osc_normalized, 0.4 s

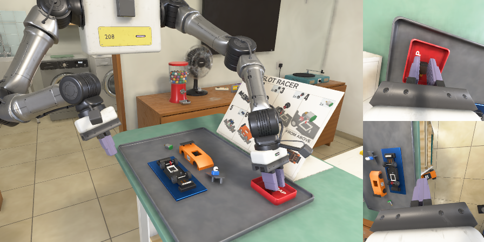R 491 -184 144, 34 25 -91, 15 -97 -21, 0. L 692 213 33, 35 4 -93, 10 -99 0, 19. Base. Camera 1071 -290 440, -82 45 -36, 48 88 0

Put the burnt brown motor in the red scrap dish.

[0.000, 0.000, 0.000, 0.000, 0.000, 0.000, 0.98, 0.000, 0.000, 0.000, 0.000, 0.000, 0.000, 0.32, 0.000, 0.000, 0.000]
